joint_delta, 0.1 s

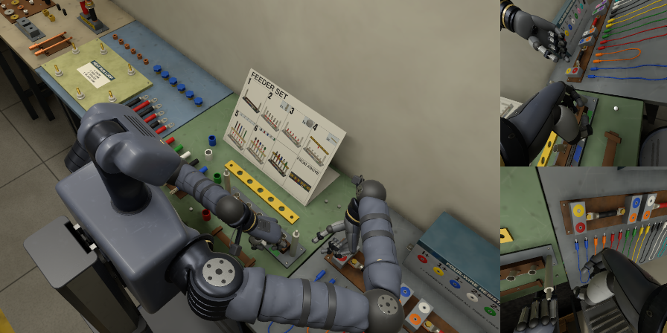R joints 77 54 -86 95 100 -104 93, 414 -252 960, -70 47 -53, 19 -60 -78, 19, tips 15 23 124, 15 70 125, 7 43 74, -10 40 66, -21 39 60. L joints 38 4 -77 119 15 -91 44, 320 -138 902, 0 1 -100, -70 72 0, 9, tips 17 -30 106, 17 -65 108, 6 -43 74, -9 -40 66, -21 -39 59. Torso joints 729. Base. Camera -94 -491 2027, 42 43 -80, 72 -70 0

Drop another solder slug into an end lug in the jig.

R500500500500500500500501t500500500i500501500m500500499r500500500l500500500 L465461452445441527526501t500501499i500500500m500500500r500500500l501500500 B500500500
